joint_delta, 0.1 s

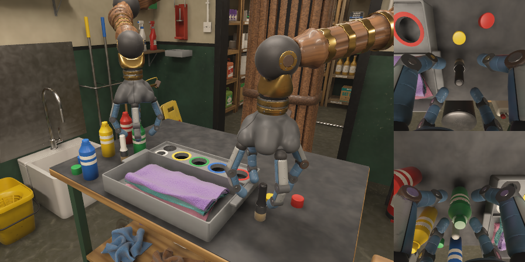R joints 51 68 -109 96 65 -75 8, 641 -241 88, 0 0 -100, 71 70 0, 67, tips 0 -44 179, 44 0 179, 0 43 179, -44 0 179. L joints 43 64 -99 81 65 -78 -2, 722 233 87, 0 0 -100, -70 71 0, 85, tips 0 58 179, 47 0 179, 0 -46 179, -47 0 179. Torso joints 504. Base. Camera 1231 398 428, -77 -52 -37, -56 83 0

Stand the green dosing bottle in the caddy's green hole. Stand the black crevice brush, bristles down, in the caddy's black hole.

R500499499500498501501501t500500500i500500501m500500500r500500501 L500499499500498501500478t500488500i487500500m500513500r513500500 B500500500
